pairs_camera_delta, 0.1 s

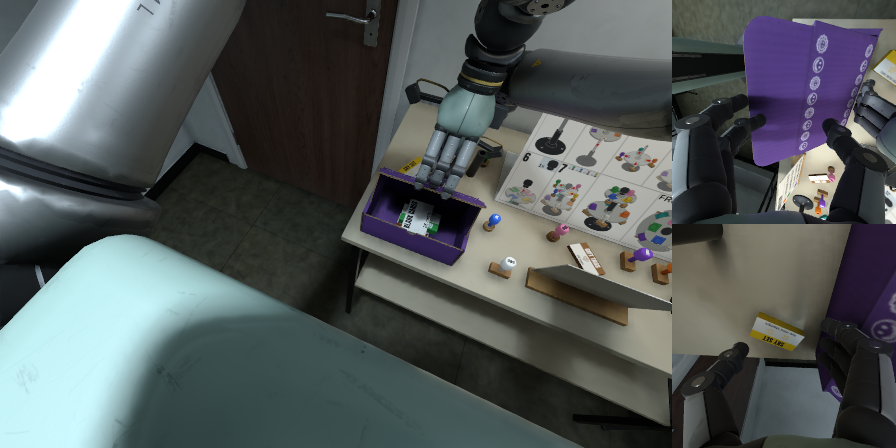R 243 -153 757, -22 35 91, -35 84 -41, 84, tips 0 -51 145, 23 49 147, 0 50 146, -23 49 147. L 181 -91 539, -14 72 68, 40 -59 70, 67, tips 0 56 145, 23 -48 147, 0 -29 147, -23 -48 147. Base. Head 25 60. Camera 665, 0 -50 -87

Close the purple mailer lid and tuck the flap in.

R: position x=+0 y=+0 z=+0 rotation rx=+0.0 ry=+0.1 rz=+0.1 grip=+1 thumb thumb_x=+0 thumb_y=+0 thumb_z=+0 index index_x=+0 index_y=+0 index_z=+0 middle middle_x=+0 middle_y=+0 middle_z=+0 ring ring_x=+0 ring_y=+0 ring_z=+0 | L: position x=+0 y=+0 z=+0 grip=-6 thumb thumb_x=+0 thumb_y=+0 thumb_z=-1 index index_x=+0 index_y=+0 index_z=+0 middle middle_x=+0 middle_y=+7 middle_z=+2 ring ring_x=+0 ring_y=+0 ring_z=+0 | base forward=+0 left=+0 turn_left=+0.0
